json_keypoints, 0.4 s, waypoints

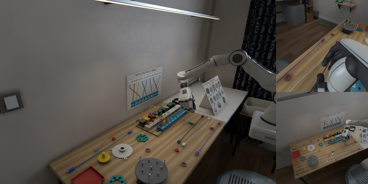R 555 128 134, -43 -10 -89, -22 98 -1, 12, tips 24 43 155, 24 91 157, 9 62 105, -14 57 94, -31 55 85. Base. Camera 211 1317 717, 56 -75 -35, -80 -60 1
{"arm": {"points": [607.4, 140.5, 241.0, 558.7, 112.3, 133.8, 551.7, 143.8, 133.5], "thumb": [24.3, 43.0, 154.9], "index": [24.4, 91.4, 156.8], "middle": [9.0, 61.8, 105.2], "ring": [-13.8, 57.1, 94.1], "little": [-30.5, 55.1, 84.9]}, "base": [0.0, 0.0, 0.000]}

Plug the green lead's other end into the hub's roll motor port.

{"arm": {"points": [660.6, 133.0, 148.1, 611.7, 105.9, 40.7, 605.0, 137.7, 40.6], "thumb": [24.3, 42.1, 155.1], "index": [24.0, 91.3, 156.7], "middle": [8.9, 62.0, 105.5], "ring": [-13.9, 56.6, 93.8], "little": [-30.3, 55.1, 85.1]}}
